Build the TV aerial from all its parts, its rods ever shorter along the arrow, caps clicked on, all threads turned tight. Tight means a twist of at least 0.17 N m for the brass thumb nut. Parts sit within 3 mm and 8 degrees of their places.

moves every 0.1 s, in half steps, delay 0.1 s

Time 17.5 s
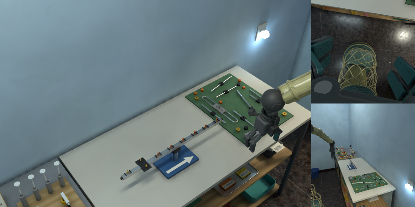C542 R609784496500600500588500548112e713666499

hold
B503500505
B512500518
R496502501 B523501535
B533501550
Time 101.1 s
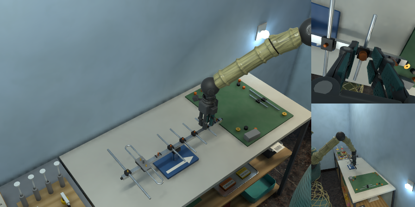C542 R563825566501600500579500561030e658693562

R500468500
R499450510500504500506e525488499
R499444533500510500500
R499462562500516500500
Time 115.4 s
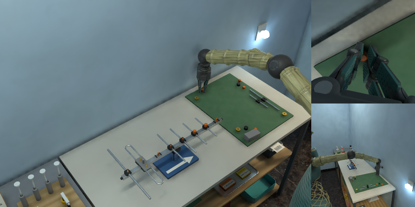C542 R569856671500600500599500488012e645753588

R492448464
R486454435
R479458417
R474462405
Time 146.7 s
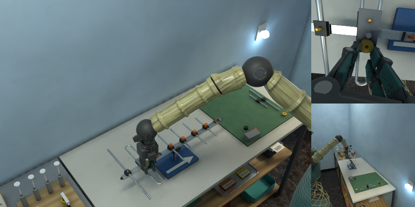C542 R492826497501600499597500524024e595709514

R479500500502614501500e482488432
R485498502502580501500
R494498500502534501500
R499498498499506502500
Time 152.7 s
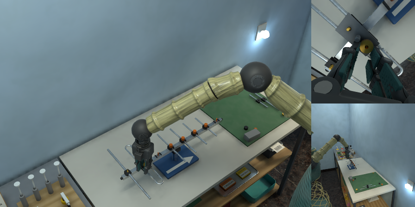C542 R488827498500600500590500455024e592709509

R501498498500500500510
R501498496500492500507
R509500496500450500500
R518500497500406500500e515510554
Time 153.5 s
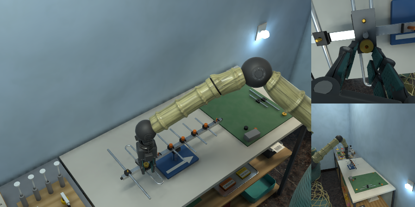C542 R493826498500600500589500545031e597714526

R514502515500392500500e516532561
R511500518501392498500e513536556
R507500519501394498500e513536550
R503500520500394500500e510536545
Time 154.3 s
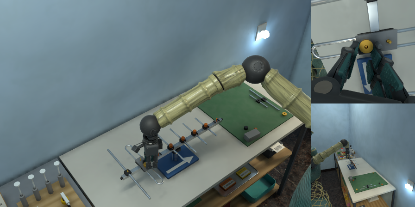C542 R496826503500600500481500598024e601724542

R497500480500598500500e490464457
R494500479500606500500e487466452
R489498480500608500500e487466446
R486498483500610500500e484468441
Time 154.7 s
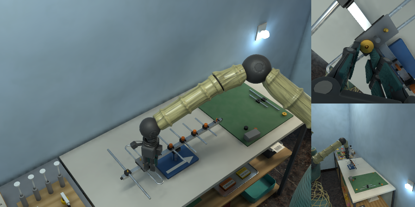C542 R495827500500600500550500586022e599717532

R483498487500612500500e482470439
R480498490502614501500e482474434
R479498494502614501500e482476432
R478498498502614501500e482480432
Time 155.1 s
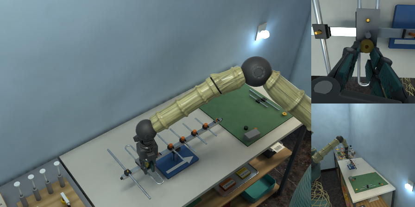C542 R491827497501600499598499517022e595712518

R480498503502608501510e483484437
R489498503502568501509e491490460
R498498499502516501500e499496489
R509500498502454501500
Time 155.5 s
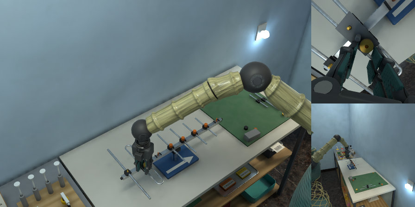C542 R488826497500600500590499456031e592710510

R517500499502406501500e515508548
R523500500500386500500e520514566
R522500504500384500500e520520568
R521500508500386500500e518524566
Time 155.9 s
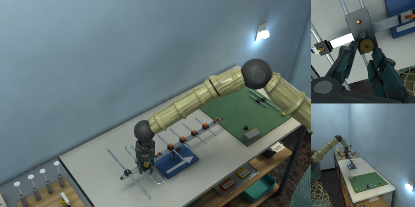C542 R492826497500600500597500524031e596713523

R518500511500388500500e517528563
R514500515499392498500e516532559
R511500518501394498500e513536554
R507502519500394500500e512538551
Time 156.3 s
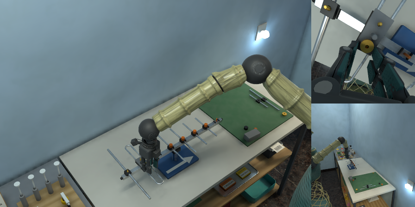C542 R495826500500600500546500589031e600719536

R503500520500394500500e509538546
R500500515501420498483e505532533
R500502506500460500500e502516515
R499500496500514500500
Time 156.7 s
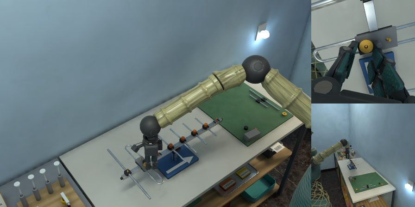C542 R496826503500600500481500598024e601725543

R500500487500566500500
R497500480500598500500e491466460
R494498479500608500500e488466455
R491498481500608500500e486466448
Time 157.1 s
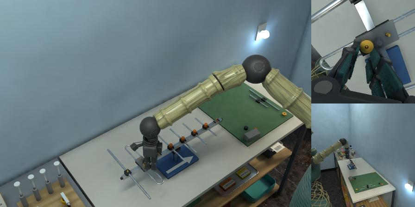C542 R495827501500600500532500595023e600719535

R486498483500608500500e486468442
R483498487500610500500e483470437
R481498488502614501500e481474436
R479498494502616501500
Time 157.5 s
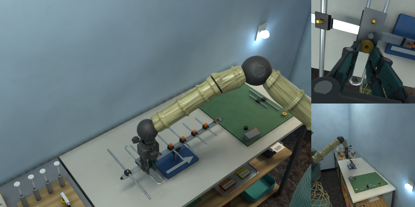C542 R492827498501600499592500539023e596713522

R478498498502614501500
R480498503502608501500e484484439
R489498501502566501500
R496498499501522502500
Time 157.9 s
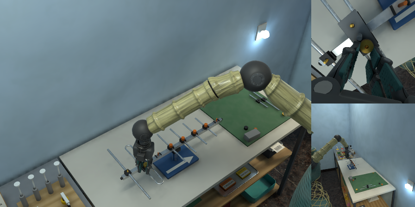C542 R488827498501600500591499459023e592710511

hold
hold
R501498498500500500510
R502498499500492500507
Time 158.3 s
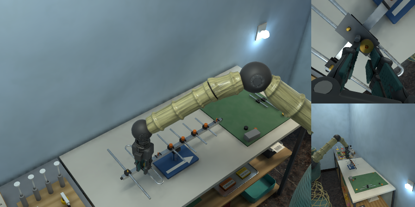C542 R488827498500600500589500455023e592710510

R510498495500450500500
R518500497500406500500e516510553
R523500500500388500500e518518566
R521500506500384500500e520522568
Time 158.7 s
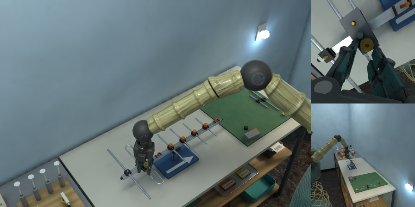C542 R490827497500600500600500502031e595712519

R521500508500386500500e518524566
R518500511500388500500e517528563
R514502515501392498500e516532559
R509500519501394498500e513536554
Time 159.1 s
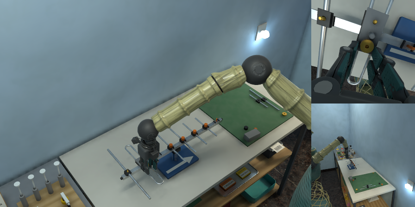C542 R495827499500600500563500578031e599718533

R507500519500394500500e513536550
R505500518500394500500e511538547
R502500515500418500483
R498502508500460500500
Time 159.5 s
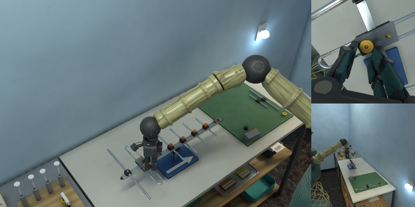C542 R496826503500600500489500599030e602725543

R499500496500514500500
R500500487500568500500e493476473
R497500480500598500500e490466457
R494500479500606500500e487464450
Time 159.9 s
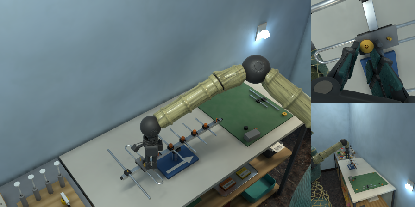C542 R496826502500600500512500599024e601721538

R489500480500608500500e485466446
R486500483500610500500e483468443
R483498487500610500500e482470439
R480498490500612500500e481474436
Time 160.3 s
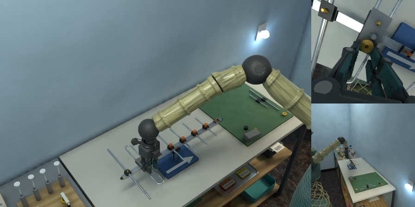C542 R493827498500600500582500558024e597714526

R479498494502616501500e482478434
R478498498502616501500e482480434
R480498503502608501510e483484437
R489498503502566501507
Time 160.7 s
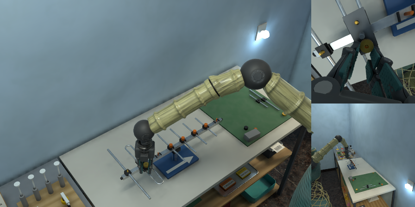C542 R489827497500600499597500474024e593710512

R498498501502516501500
R509500498500456500500
R518500497500406500500e514510552
R523500500500386500500e518516566
